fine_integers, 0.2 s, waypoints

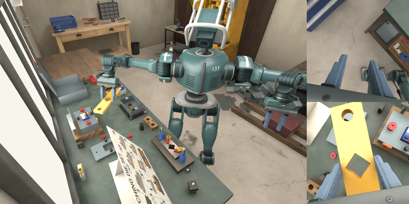R 290 -510 238, 40 -3 -91, -9 -100 -1, 56. L 387 295 250, 30 -5 -95, -19 -98 -1, 38. Base. Camera 982 -98 788, -77 -17 -61, -19 98 -3
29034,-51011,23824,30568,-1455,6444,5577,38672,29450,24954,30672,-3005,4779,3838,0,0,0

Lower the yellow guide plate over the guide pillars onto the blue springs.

30722,-45628,24292,30806,433,6632,4580,38655,29520,25025,30657,-3001,4793,3838,0,4,1
